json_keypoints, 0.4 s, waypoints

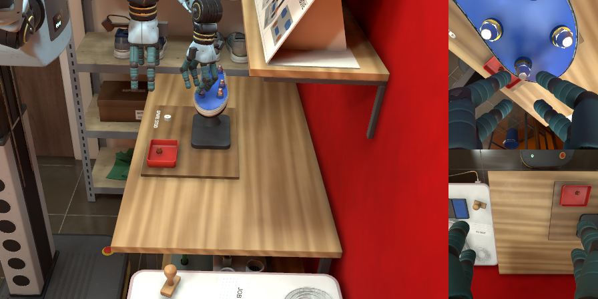R 359 -200 418, 0 0 -100, 0 100 0, 112, tips 19 -66 131, 19 66 131, -19 66 131, -19 -66 131. L 477 58 254, -10 -10 -99, 74 -67 -1, 25, tips 19 21 131, 19 -21 131, -19 -20 131, -19 20 131. Base. Camera 496 -1264 940, 4 82 -57, 100 -2 5
{"right": {"points": [359.5, -200.4, 538.2, 359.3, -266.0, 418.1, 359.3, -134.3, 418.4], "thumb": [18.6, -65.8, 131.2], "index": [18.6, 65.7, 131.2], "middle": [-18.6, 65.7, 131.2], "ring": [-18.6, -65.7, 131.2]}, "left": {"points": [488.9, 69.3, 372.4, 494.2, 42.5, 253.4, 460.7, 73.1, 253.7], "thumb": [18.6, 20.9, 131.0], "index": [18.6, -20.7, 131.2], "middle": [-18.6, -20.2, 130.6], "ring": [-18.6, 20.4, 130.8]}, "base": [0.0, 0.0, 0.000]}

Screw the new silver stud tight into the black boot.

{"right": {"points": [359.4, -200.4, 538.3, 359.3, -266.0, 418.1, 359.4, -134.3, 418.4]}, "left": {"points": [490.1, 70.4, 372.1, 516.5, 61.4, 253.2, 473.2, 46.7, 253.5], "thumb": [18.6, 21.3, 131.1], "index": [18.6, -20.8, 131.2], "middle": [-18.6, -19.8, 130.6], "ring": [-18.6, 19.7, 130.8]}, "base": [-0.1, -0.1, 0.000]}
